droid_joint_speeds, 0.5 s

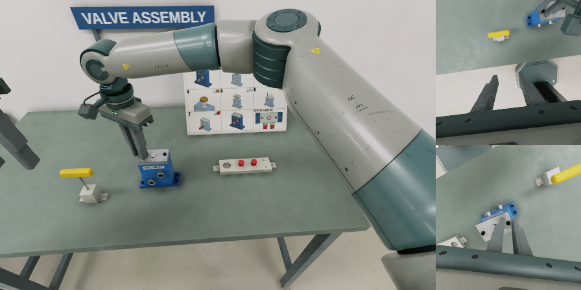R joints 104 -7 -101 76 -73 82 115, 567 175 140, 0 0 -100, 56 83 0, 17. L joints 113 63 -78 128 -61 108 -111, 406 323 296, 0 0 -100, -2 -100 0, 48. Torso joints 678. Camera 138 -5 558, 72 -8 -69, -10 -99 0

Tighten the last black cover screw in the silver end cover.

[-0.10, 0.02, 0.14, 0.01, -0.14, 0.11, -1.98, 0.86, 0.00, 0.00, 0.00, 0.00, 0.00, 0.00, 0.00, 0.62, 0.000]
